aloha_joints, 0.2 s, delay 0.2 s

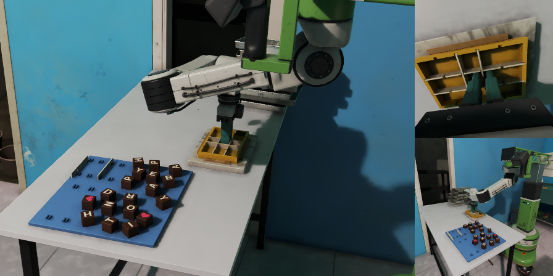R joints -13 73 102 113 -70 -86 77, 578 -270 41, 0 1 -100, -1 -100 -1, 14. Torso joints 387. Base. Camera 289 1256 811, 20 -87 -45, -97 -24 4
[-0.219, 1.273, 1.785, 1.977, -1.215, -1.505, 1.349, 0.14, 0.387, 0.000, 0.000, 0.000]

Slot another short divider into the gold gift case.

[-0.261, 1.303, 1.740, 2.003, -1.260, -1.539, 1.312, 0.14, 0.387, 0.000, 0.000, 0.000]
